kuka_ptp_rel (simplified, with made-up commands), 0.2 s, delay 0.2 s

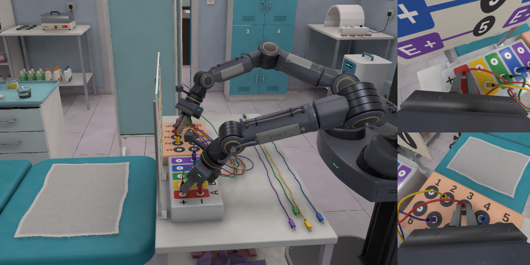R joints 22 65 44 58 -51 43 -17, 736 -172 75, 48 32 -81, 56 -83 0, 11. L joints 22 55 27 61 -30 37 -25, 726 255 90, 52 -26 -81, -44 -90 0, 11. Torso joints 498. Base. Camera 765 1123 672, -8 -90 -43, -100 8 1

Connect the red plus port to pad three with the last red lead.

R: GRIP(0.0)
L: PTP_REL {A1 0.03, A2 -0.02, A3 0.00, A4 0.07, A5 0.00, A6 -0.05, A7 0.00}
L: GRIP(0.0)
